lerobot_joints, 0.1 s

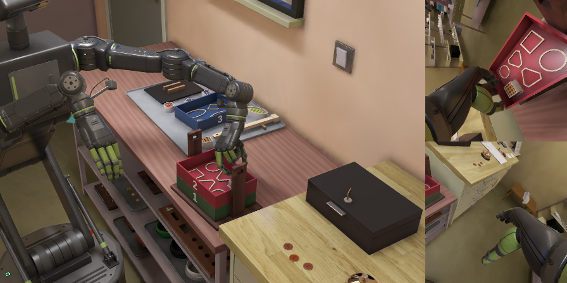R joints 93 18 -70 89 -123 96 -117, 560 -29 274, 0 0 -100, 100 0 0, 96, tips 15 -12 123, 21 106 124, 4 106 125, -13 107 122, -28 104 102. L joints 89 38 -85 40 113 -72 -104, 666 345 150, 43 18 -89, 2 98 21, 44, tips 15 -17 124, 23 -76 125, 6 -76 125, -10 -40 66, -21 -39 59. Torso joints 368. Base. Camera 1657 -608 1108, -64 55 -54, 65 76 0
{"right_j1.pos": 92.8, "right_j2.pos": 17.9, "right_j3.pos": -70.5, "right_j4.pos": 88.8, "right_j5.pos": -122.7, "right_j6.pos": 95.9, "right_j7.pos": -116.6, "right_grip.pos": 100, "right_thumb_x.pos": 14.9, "right_thumb_y.pos": -12.0, "right_thumb_z.pos": 123.1, "right_index_x.pos": 21.1, "right_index_y.pos": 105.7, "right_index_z.pos": 124.2, "right_middle_x.pos": 4.0, "right_middle_y.pos": 106.3, "right_middle_z.pos": 125.3, "right_ring_x.pos": -12.5, "right_ring_y.pos": 106.7, "right_ring_z.pos": 121.6, "right_little_x.pos": -28.2, "right_little_y.pos": 104.4, "right_little_z.pos": 102.2, "left_j1.pos": 89.0, "left_j2.pos": 38.1, "left_j3.pos": -84.7, "left_j4.pos": 40.2, "left_j5.pos": 112.9, "left_j6.pos": -72.0, "left_j7.pos": -103.9, "left_grip.pos": 46, "left_thumb_x.pos": 14.9, "left_thumb_y.pos": -17.3, "left_thumb_z.pos": 124.3, "left_index_x.pos": 23.5, "left_index_y.pos": -76.1, "left_index_z.pos": 125.4, "left_middle_x.pos": 6.4, "left_middle_y.pos": -76.0, "left_middle_z.pos": 125.0, "left_ring_x.pos": -9.7, "left_ring_y.pos": -39.9, "left_ring_z.pos": 65.9, "left_little_x.pos": -21.4, "left_little_y.pos": -39.4, "left_little_z.pos": 59.0, "t1.pos": 367.9, "forward.pos": 0.0, "left.pos": 0.0, "turn_left.pos": 0.0}

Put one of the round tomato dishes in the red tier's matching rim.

{"right_j1.pos": 92.8, "right_j2.pos": 18.0, "right_j3.pos": -70.5, "right_j4.pos": 88.8, "right_j5.pos": -122.7, "right_j6.pos": 95.9, "right_j7.pos": -116.5, "right_grip.pos": 100, "right_thumb_x.pos": 14.9, "right_thumb_y.pos": -12.0, "right_thumb_z.pos": 123.1, "right_index_x.pos": 21.1, "right_index_y.pos": 105.6, "right_index_z.pos": 124.2, "right_middle_x.pos": 3.9, "right_middle_y.pos": 106.3, "right_middle_z.pos": 125.3, "right_ring_x.pos": -12.6, "right_ring_y.pos": 106.7, "right_ring_z.pos": 121.6, "right_little_x.pos": -28.2, "right_little_y.pos": 104.3, "right_little_z.pos": 102.2, "left_j1.pos": 91.1, "left_j2.pos": 37.9, "left_j3.pos": -84.2, "left_j4.pos": 39.9, "left_j5.pos": 112.2, "left_j6.pos": -74.2, "left_j7.pos": -103.0, "left_grip.pos": 46, "left_thumb_x.pos": 14.2, "left_thumb_y.pos": -17.8, "left_thumb_z.pos": 124.4, "left_index_x.pos": 23.4, "left_index_y.pos": -76.2, "left_index_z.pos": 125.4, "left_middle_x.pos": 6.3, "left_middle_y.pos": -76.0, "left_middle_z.pos": 125.0, "left_ring_x.pos": -9.8, "left_ring_y.pos": -40.4, "left_ring_z.pos": 65.4, "left_little_x.pos": -21.2, "left_little_y.pos": -39.4, "left_little_z.pos": 58.6, "t1.pos": 367.9, "forward.pos": 0.1, "left.pos": 0.0, "turn_left.pos": 0.0}
